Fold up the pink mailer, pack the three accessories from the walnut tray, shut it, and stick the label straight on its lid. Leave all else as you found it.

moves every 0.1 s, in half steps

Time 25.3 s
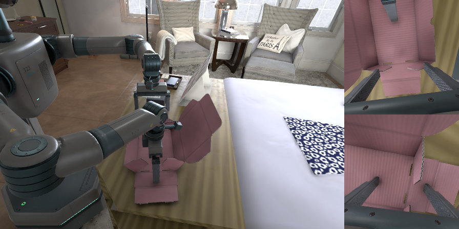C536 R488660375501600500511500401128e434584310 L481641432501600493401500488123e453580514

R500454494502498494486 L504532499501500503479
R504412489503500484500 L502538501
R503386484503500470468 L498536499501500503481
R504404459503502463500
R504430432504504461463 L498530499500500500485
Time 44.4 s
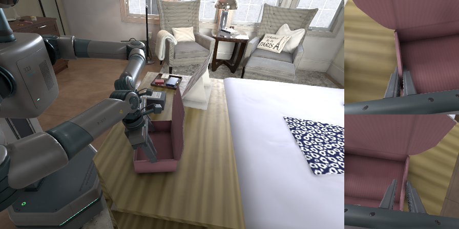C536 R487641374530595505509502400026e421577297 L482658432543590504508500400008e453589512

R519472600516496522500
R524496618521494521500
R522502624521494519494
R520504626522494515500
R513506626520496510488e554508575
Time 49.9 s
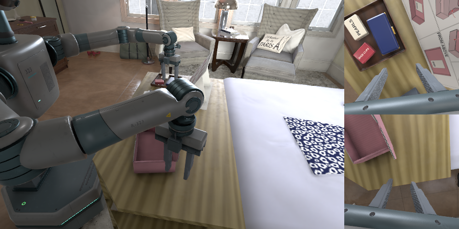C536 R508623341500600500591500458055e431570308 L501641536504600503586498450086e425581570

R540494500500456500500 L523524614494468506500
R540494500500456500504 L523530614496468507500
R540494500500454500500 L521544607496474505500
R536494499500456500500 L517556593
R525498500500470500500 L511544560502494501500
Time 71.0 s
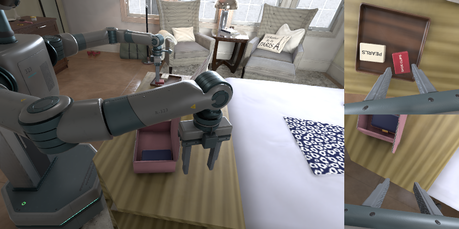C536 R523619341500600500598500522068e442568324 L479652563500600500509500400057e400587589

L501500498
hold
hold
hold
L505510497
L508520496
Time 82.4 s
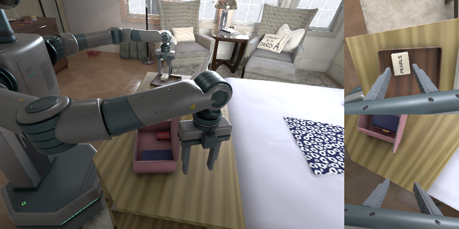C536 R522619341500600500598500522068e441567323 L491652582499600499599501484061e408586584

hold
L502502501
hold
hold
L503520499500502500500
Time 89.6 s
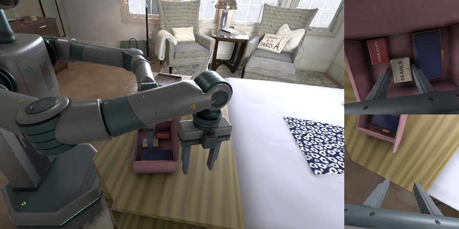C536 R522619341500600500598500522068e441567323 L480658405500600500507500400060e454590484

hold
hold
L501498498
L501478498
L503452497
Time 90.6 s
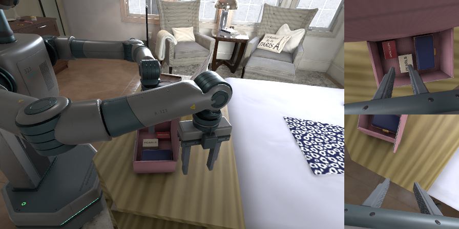C536 R522619341500600500598500522068e441567323 L482638412501600494507494400037e455581492

L528456592479500500490
L525454594479500500500
L526454592479500500490
L530456591479500500500
R503504503 L537458589479500500491
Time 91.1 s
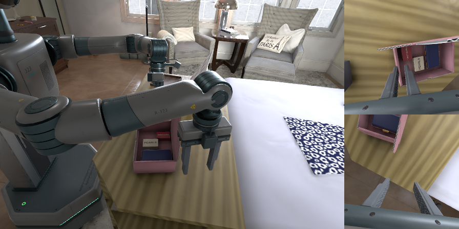C536 R522619341500600500598500522068e441567323 L488626434502597476506476403006e452580520

R502504526 L548462588484500499500
R501504551500498500500 L558466583485500500494
R500506567500496500500 L573472569487500500500
R500506567 L579478550490500499500e493490521
R502506547 L559490527
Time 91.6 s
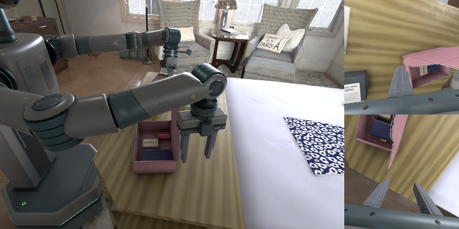C536 R522619353501600499597500524068e443567326 L503619451502594466506466406000e448580532

L531496510
hold
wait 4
L503504499
hold
hold
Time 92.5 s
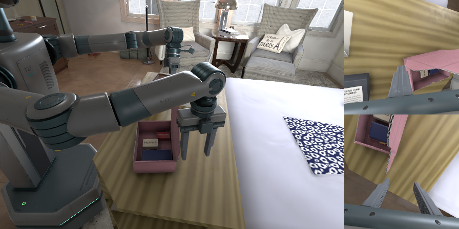C536 R522619354500600500597500524068e443567327 L505619451503594466506466406000e448579532

R500504506501500503500 L504504489499500502500
R497502516 L503504478
R491502522 L497504470
R484504524500498500500 L489504469
R481504521500492500500 L483502474
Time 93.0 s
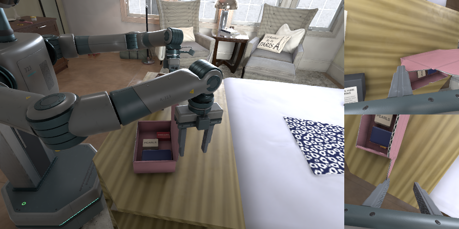C536 R520619358500600500597500525068e443567327 L503619447502594466506466406000e449579529

R479502521502488501500 L480502477
R476502530508480500500 L476502469
R472502544516476501503 L473502458
R473500561523470501500 L476502444
R479502569525470500509 L480504437497500501500
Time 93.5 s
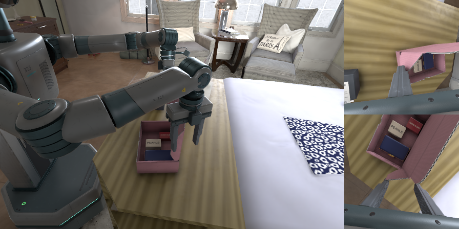C536 R513618366499600508591497542077e441569322 L498618440502594466506466406000e450579528

R486504565520470498500 L489506442
R494504559511472497500e505498512 L496506446
R498502539504482499500 L501504463e504492487
Le499492502
hold
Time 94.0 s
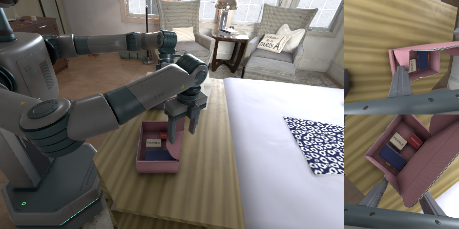C536 R512618376498599513583494556077e442569323 L496619432502594466507466406000e452578521

hold
hold
R478508489502502488500 L487512496500504500500
R452514481501506475500 L469522492500506500500
R432522477504506468471 L453534490
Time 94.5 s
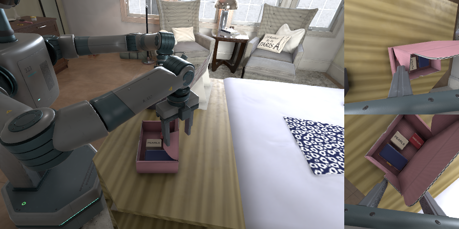C536 R506619374509599513583486554072e437570316 L493620431501594466505466406000e451579522

R430530482504504466500 L447544490
R437542493505500472487 L447558494500502500500
R444552497502500482500 L453566496
R454564500500500492505 L461572498
R466568502501500498500 L468572496
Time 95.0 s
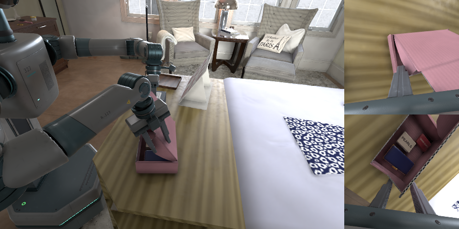C536 R493628372527595515579469553050e422577298 L482633431502594466504466406000e450587528

R466566496499500510500 L498558508
R452558485494500525500e506504506 L542524526
R448552480488500540535e524494522 L587500523e493498517
R455544484485500548500e542486540 L611494495e515482459
R469536490484500545511e553492552 L611502459
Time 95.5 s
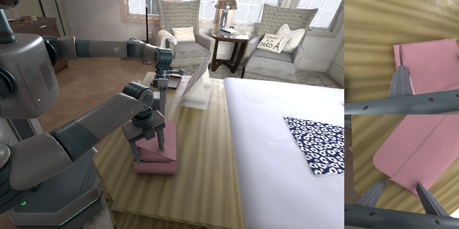C536 R483638370506599509584490553091e423579298 L495637433500594465504465406000e450590526

R478532489482500543500 L602510435
R484526491484500537514 L579516420497500501500
R488518490489500530500 L556520407495500503500
R494510494492500520500 L537520394490498505500
R497508495494500513500 L522520388487498507500
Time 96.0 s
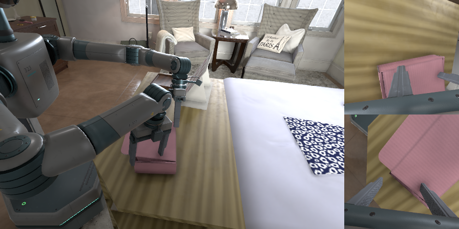C536 R480641369485599501584513553106e431579307 L509640413497592462505462408000e454589501

L513516405488498505500
L505512443
hold
L504504493498500499500
hold
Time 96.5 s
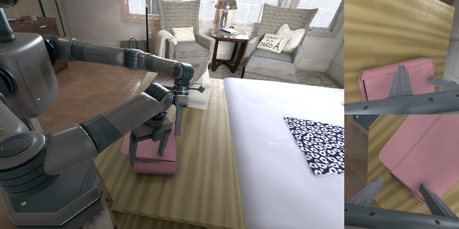C536 R480640369484599500584514553106e432579308 L510641404496590457506458410000e454591490

hold
hold
hold
L497504491502506501500
L495508484502510501500
L495518484
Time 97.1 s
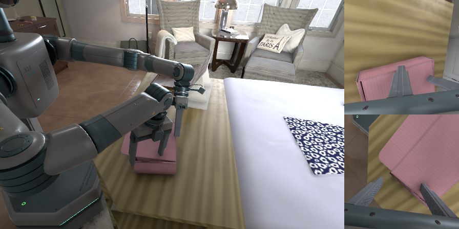C536 R480640369484599500584513553106e432579308 L509642402494591458503458409000e454591488

R499508496 L499526491500504500500
R498506499498508508500 L501526496
R497504501496516511500 L503520499
R496504505496522513500 L503524499
R496504505494524513500 L503524499
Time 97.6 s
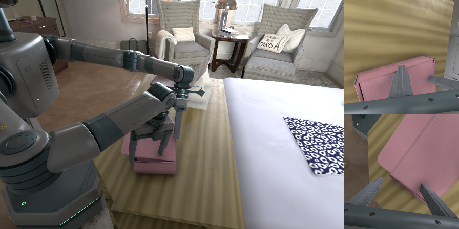C536 R480640370480598501588518545106e433579309 L509644402494590457502457410000e454593487

R498504508495524509500 L503524499
R496504511494524506500
R495506515492526504500
R493506521492526504500
R489506536494524500500e513488519
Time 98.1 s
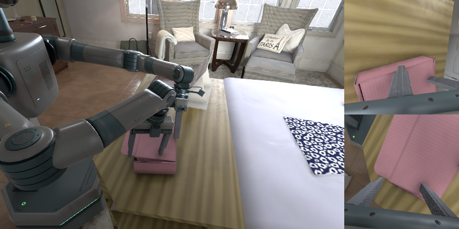C536 R479639373479598501594520528106e435579311 L509644402494590457502457410000e454593487

R485504556495522494500e514482521
R483502568497522491500 L503524497
R483500568497522489500
R485504562498520487500
R487506557498518487500
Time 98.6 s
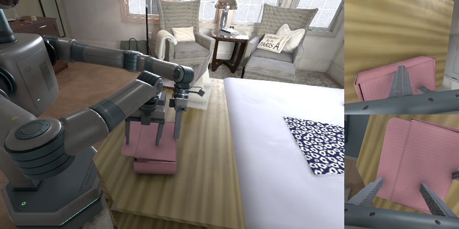C536 R474639389488599500599512509106e437576315 L509644402494590457502457410000e454593487

R487508555500518485500
R488510551500518485500
R494514534500512481500
R500520515499506477500
R502524501500500473500
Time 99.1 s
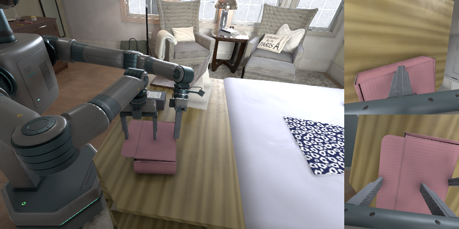C536 R472641397504600500600496499106e439576318 L509644402494590457502457410000e454593487

R503526497501500471500e490500484
R509526497501500465500e490500484
R515526498500500460500
R523526499501500463500
R530526499500500466500
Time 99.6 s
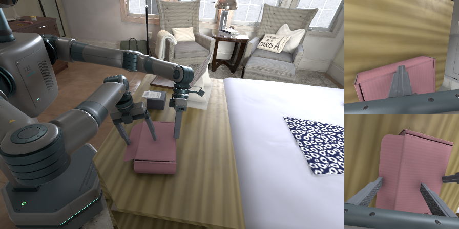C536 R473646397530595500595470499107e436578313 L509644402494590457502457410000e454593487

R534518498501500475500
R532508497501500484496
R528496498
R523486499500500494490
R517470499499500496500 L501520498
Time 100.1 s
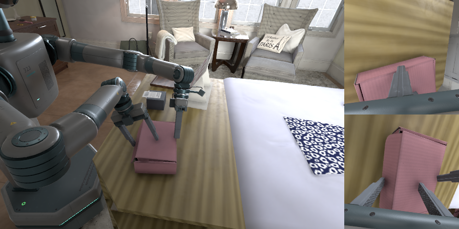C536 R477645397538593500593462499096e436579312 L509644402494590457502457410000e454593487

R513462498500500500483 L499518497
R518456497500500515500 L499516497
R528460498501500532500 L499514497
R536464499501500542500 L499514497
R539472497502500540500 L499514497
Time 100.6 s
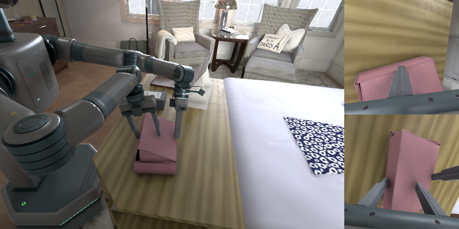C536 R480636397518598500598482499080e438573316 L510643402495590457502457410000e454593487

R530492499
R517514499501500503500
R503534499499500483500e496506492 L497518497
R492540498500500473500e489508482 L499520497
R485530500500500492500e496504492
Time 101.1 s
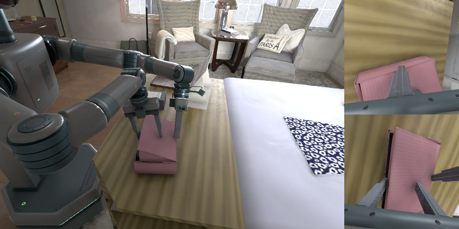C536 R481640397521598500598479499079e438574317 L509643402494590457502457410000e454593487

R482516498501500517515e507500511 L499514497
R484510499500500534500e517496526 L499496502e504488520
R487510500501500536506 L501476511
R492516500501500532500 L502464540
R496522499500500525500 L504462568
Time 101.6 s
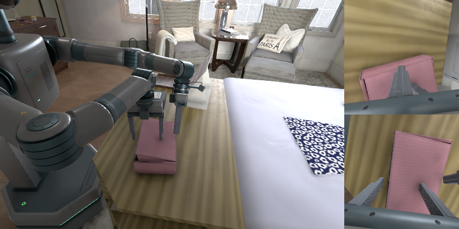C536 R478641397500600501600500499101e440575319 L509639406494591458502458409000e454590490

R499528497500500519500 L503474576
R501530498500500513500 L504484562
R501524498 L501494536
hold
hold
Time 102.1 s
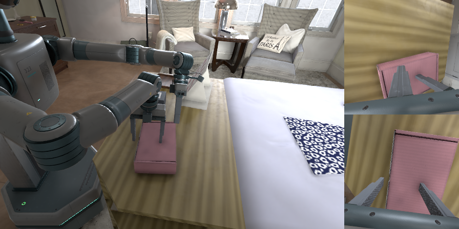C536 R478644397494600501600506499100e441577321 L509635417494590458502458409000e454589501

hold
hold
hold
L505504497
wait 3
R501474498
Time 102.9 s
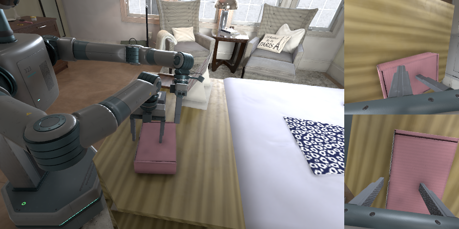C536 R478644397495600500600505499100e441577321 L509635417494591458502458409000e454589501

R501442498
R503440499
hold
R501494498 L503504499
hold
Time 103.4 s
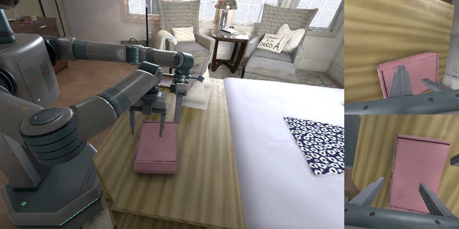C536 R478635397493600501600507499101e441573322 L509635417494591458502458409000e454589501

hold
hold
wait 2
R502504501
hold
hold
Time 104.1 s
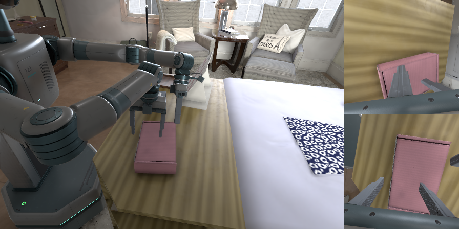C536 R478635397493600501600507499101e441573322 L509635417494591458502458409000e454589501

R501504498
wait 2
B499497500
B495488500
B490475500
B486462500
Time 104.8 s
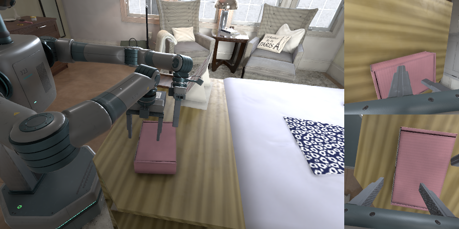C536 R475636389493600500600507498101e438573316 L506636409493590458501458409000e452589496

B484451503
B482445503
B479444500
B478446498
B478450498
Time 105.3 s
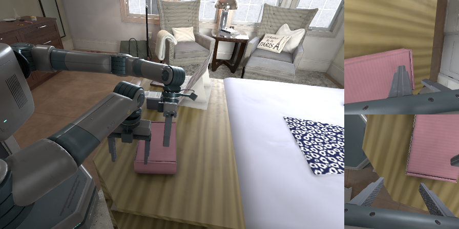C536 R465636359492600501600508499101e429572288 L497636379493591458502458409000e442589469

B480457498
B483466498
B488477498
B494490499
hold
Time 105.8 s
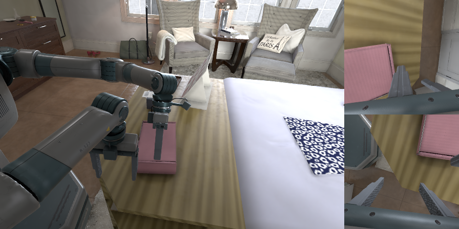C536 R459636345493600501600507499101e422572272 L491636365494591458502458409000e435589453

hold
hold
hold
hold
hold
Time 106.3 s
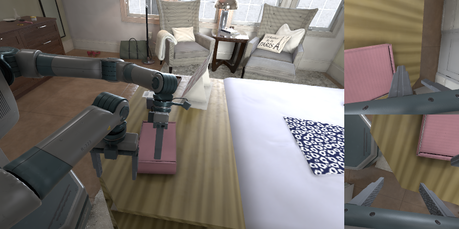C536 R459636346493600501600507499101e422572272 L491636365494591458502458409000e435589453

hold
L498484546507508492500
L496472589514516483510
L490470612517522478506
L481480609520524477505
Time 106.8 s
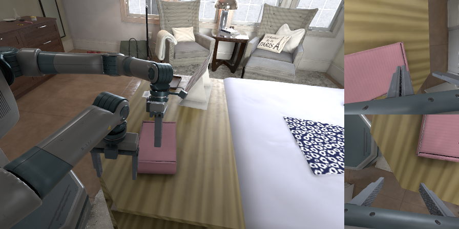C536 R459636346493600501600507499101e422572272 L490632380499594466489466407003e434586463

L475490601522526475500e483478583
L469496599523526474504
L467498599523526474500
L465498598522526475503
L465498598522526475500
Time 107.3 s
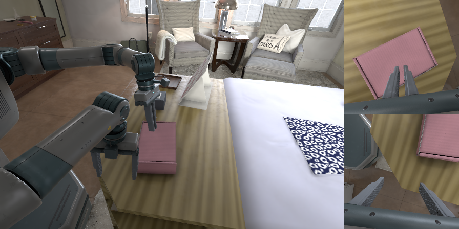C536 R459636346493600501600507499101e422572272 L483631403515597481464488407012e429583483

L466498596522528475504
L468498597525528474500
L468496597525526474503e456484581
L468496597523526474500
L466496596522526475503
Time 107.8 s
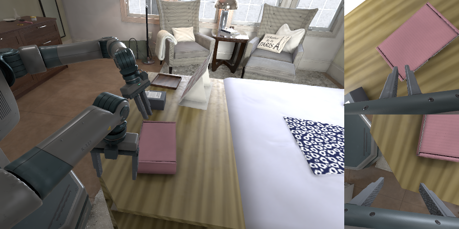C536 R459636346493600501600507499101e422573272 L477631423531595493447511416019e419580503

L466494596522526475500
L467494594522526475504
L469496595522526475500
L469496595523526474503
L467496594523526474500e417502579
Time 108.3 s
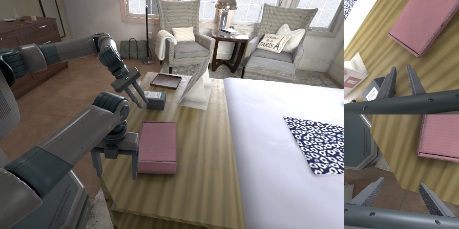C536 R459636346493600501600507499101e422573272 L469631447551586501435539435029e404580522

L467494592523526474503
L465492592522526475500
L465494592522526475504
L467492592523526474500
L467492592523526474503
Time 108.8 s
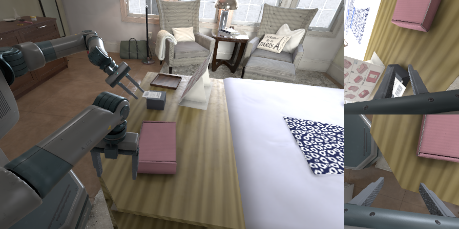C536 R459636346493600501600507499101e422572272 L462629468568573503435563458039e379582540

L468492591523526474500
L466492590523526474503
L466492588523526474500
L468494584523526474503
L476506576521526473500
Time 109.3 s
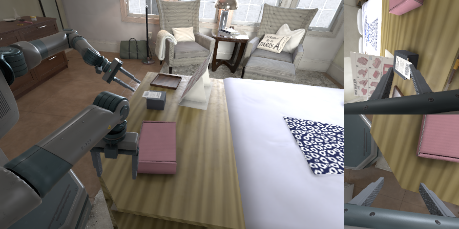C536 R459636346493600501600507499101e422572272 L455628489582557499444581484045e345584552

L487526563521526473500
L505558539521524473500
L518580516520522477500
L518566501513516485500
L509532497
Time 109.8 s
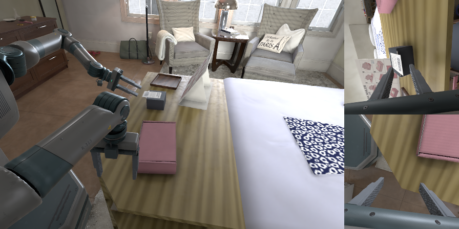C536 R459636346493600501600507499101e422572272 L457641496590543491457590504045e333586553

hold
hold
hold
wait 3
L496492499
L494490498
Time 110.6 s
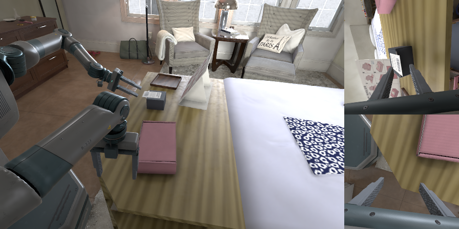C536 R459636346493600501600507499101e422572272 L457641495590543491458590504045e334586553

hold
hold
hold
L526498496
L553500491
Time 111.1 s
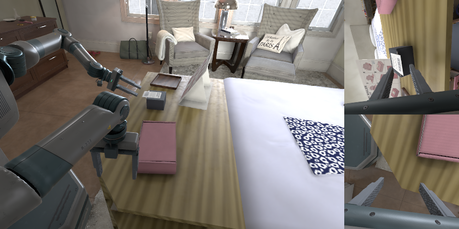C536 R459636346493600501600507499101e422572272 L457641495590543491458590504045e334586553

L555502490501500498500
L538500493
hold
hold
hold
